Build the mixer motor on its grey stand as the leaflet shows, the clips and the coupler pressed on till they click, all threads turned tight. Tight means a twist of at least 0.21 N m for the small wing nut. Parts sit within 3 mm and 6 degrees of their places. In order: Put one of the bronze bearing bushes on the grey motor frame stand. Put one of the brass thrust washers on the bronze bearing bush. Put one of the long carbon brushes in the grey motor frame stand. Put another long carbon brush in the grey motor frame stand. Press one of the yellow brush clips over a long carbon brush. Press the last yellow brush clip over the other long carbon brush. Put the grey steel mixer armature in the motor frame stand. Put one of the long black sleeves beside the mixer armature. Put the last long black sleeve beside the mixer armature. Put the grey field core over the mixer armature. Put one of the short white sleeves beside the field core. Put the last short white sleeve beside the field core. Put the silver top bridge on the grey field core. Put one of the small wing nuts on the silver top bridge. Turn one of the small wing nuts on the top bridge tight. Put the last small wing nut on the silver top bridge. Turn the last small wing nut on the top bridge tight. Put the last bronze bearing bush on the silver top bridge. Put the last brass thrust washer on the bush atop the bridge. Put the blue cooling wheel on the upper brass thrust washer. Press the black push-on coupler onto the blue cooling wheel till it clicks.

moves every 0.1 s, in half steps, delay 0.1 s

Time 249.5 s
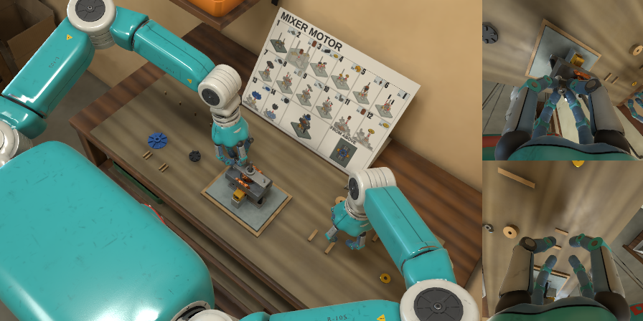C557 R570730349500600500411500454032t500478624i522500623m500523623r477500623e573650282 L509722394520597483588490547016t500517623i518500623m500487624r486500625e434657432

L497500500524612481500r510500498
L497500500524612481500t500494497i491500496m500509496r513500493
L499500502524612481500t500488494i483500491m500518490r521500486
L497500503525612479500t500484491i477500487m500524485r526500480e499514504
L500498503525612479500t500489494i481500489m500522486r525500482
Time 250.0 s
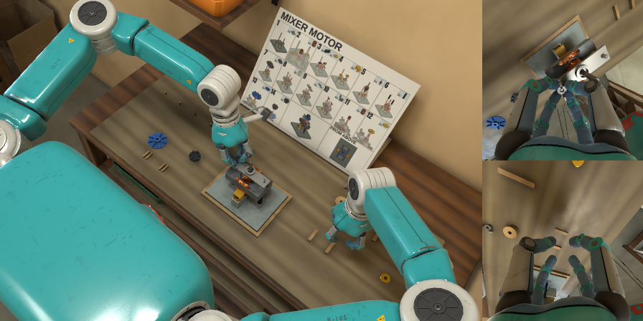C557 R569730349500600500411500454032t500478624i522500623m500523623r477500623e573650282 L508722393520597483580474446010t500512621i514500621m500488623r490500625e433662434

L500498503525612479500
L502498501524612481500
L502498501525614479500
L503498500525614479500i483500490r524500484
L503500500524612481500
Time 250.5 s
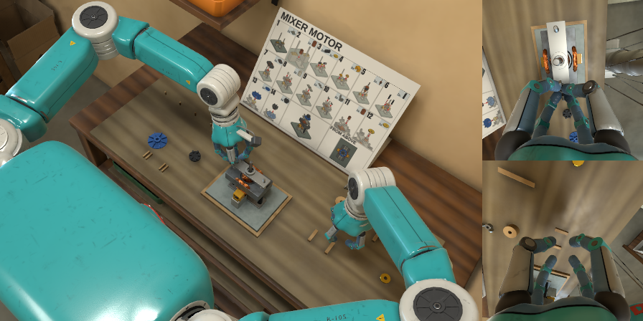C557 R569730349500600500411500454032t500478624i522500623m500523623r477500623e573649282 L508722394520597483488486402005t500508619i512500621m500490622r491500624e433667435

L503500497524612481500e502512501
L503500497524612481500i485500490m500518488r523500484
L501502496522604482500
L500502497513566487500
L498502496505526494500
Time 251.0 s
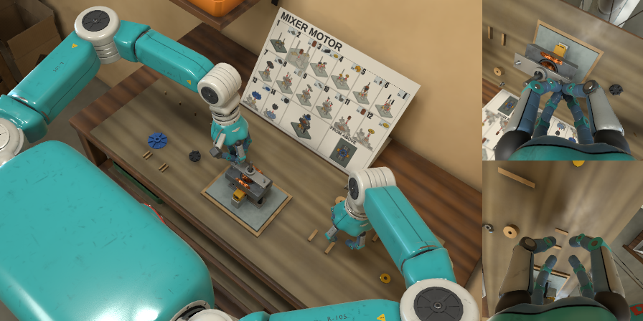C557 R570730349500600500411500454032t500478624i522500623m500523623r477500623e573649282 L508721394519597484410511459004t500508619i511500621m500491622r491500624e434670435

hold
hold
L498498499500500500500
hold
hold
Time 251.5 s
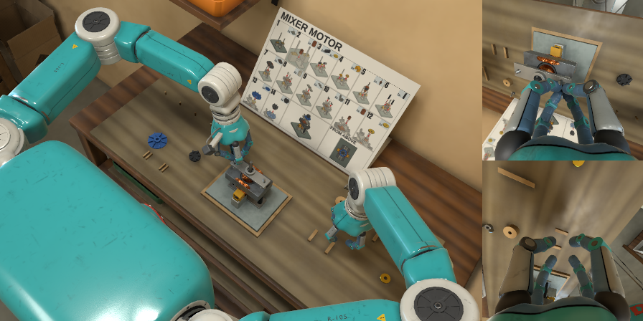C557 R570730349500600500411500454032t500478624i522500623m500523623r477500623e573649282 L508721394519597483406513470004t500509619i511500621m500491622r491500624e434670436

Li485501490m499518489r523501484
L498498499500500500500i485502490m499518489r523502484
Li485502490m499518488r523502484
Li485502490m499518488r523502484
Li485502490m499518488r523502484
Li485502491m499517489r522502486
Lt500496498i493501496m499509495r511501494
L498502496503498497500t500501500i501500500m500499500r499500500
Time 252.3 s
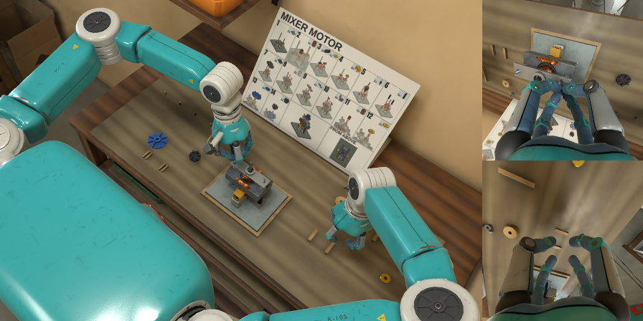C557 R570730349500600500411500454032t500478624i522500623m500523623r477500623e573649282 L508721394518597482406512470004t500509619i511500621m500491622r491500624e434670435

L497486495501496496500t500502500i502500500m500498500r498500500
L497460495t500503500i503500500m500497499r497500499
L498454496495472503500t500503500i504500500m500497499r498500499
L498472499485426511500t500501500i502500500m500498500
L498492499478398518500t500503502i503500501m500494501r492500500
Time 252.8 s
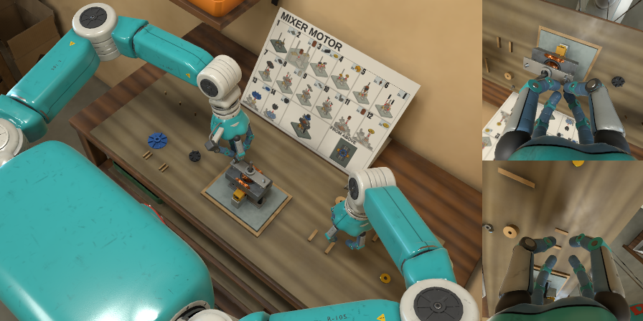C557 R569730349500600500411500454032t500478624i522500623m500523623r477500623e573649282 L508715394520597483412510454011t500512619i514500621m500488622r488500623e433667435

L500498500476390519500t500504503i503500501r493500500
L500498500476388519500t500505504m500495501
L498496499476386519500t500504503i502500501e498478496
L497496497476386519500i502500501r499500500
L500496497476388519500t500502500
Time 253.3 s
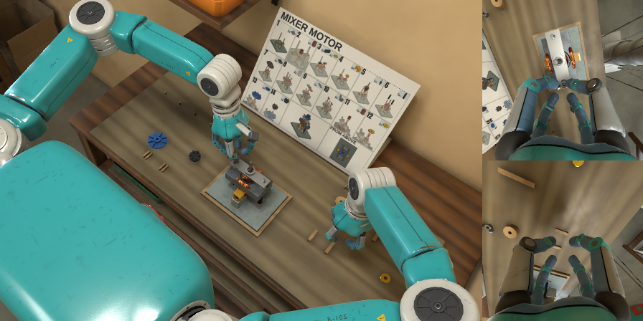C557 R570730349500600500411500454032t500478624i522500623m500523623r477500623e573649282 L508715394520597484495484401022t500517623i518500622m500482623r481500623e433663435

L500498497476388519500t500501500
L498498499476388519500
L497498497476388519500
L498498499476386519500e499474492
L498498499476386519500
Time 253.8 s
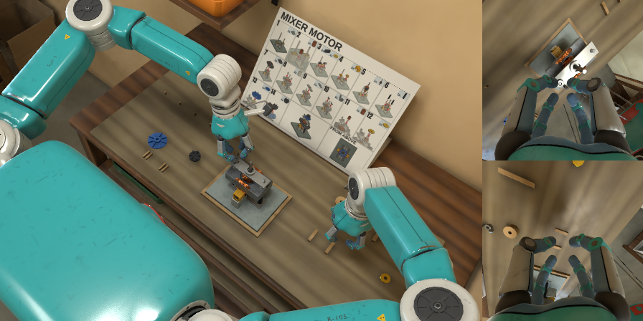C557 R569730349500600500411500454032t500478624i522500623m500523623r477500623e573649282 L508715394520597483584474452023t500519623i518500623m500482623r481500623e433658433

L498496499476388519500
L498496499476388519500
L500496500476388519500
L500498497476386519500
L498498499476388519500
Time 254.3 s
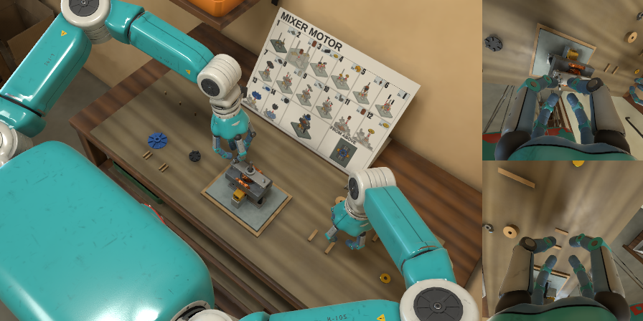C557 R570730349500600500411500454032t500478624i522500623m500523623r477500623e573650282 L508715394520597483584492553023t500519623i519500623m500482623r481500623e432652431

L498498499476388519500e499468486
L498498499476386519500
L500496497476388519500
L500498497476388519500
L498504499483416514500
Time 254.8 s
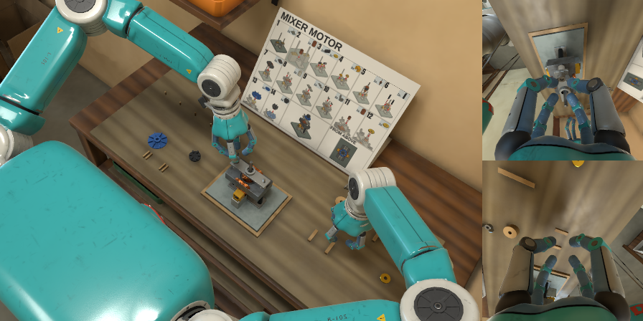C557 R570730349500600500411500454032t500478624i522500623m500523623r477500623e573649282 L508715394520597483496518598023t500519623i519500623m500482623r481500623e432644427

L498516499492462506500
L498526499
L498532499
L498524499
L498510499500500500500
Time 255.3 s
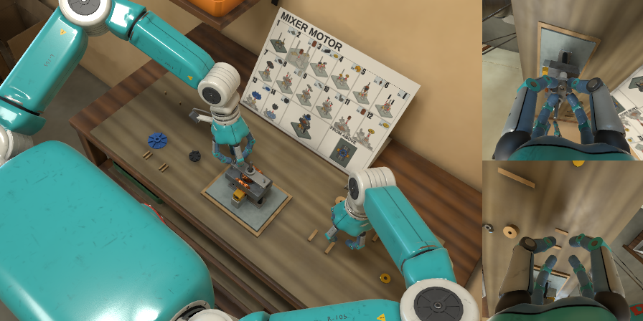C557 R570730349500600500411500454032t500478624i522500623m500523623r477500623e573649282 L508721394520597484468522592023t500519623i519500623m500482623r481500623e434644426

L498500499
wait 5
Li501500501
hold
hold
L500500500509546492500t500495500i496500500m500505500r506500500
L500500500520592485500i495500500
